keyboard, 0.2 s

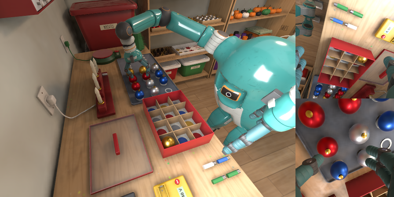R -61 421 639, 21 98 5, 98 -21 1, 70, tips 0 -44 145, 12 43 147, -12 43 147. L 237 313 194, -16 97 21, -80 -1 -60, 126, tips 0 75 145, 12 -74 147, -12 -74 147. Base. Camera 534, -2 69 72, 100 4 0

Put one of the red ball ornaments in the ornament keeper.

R> d2 f5 w1 k1 q7 l1
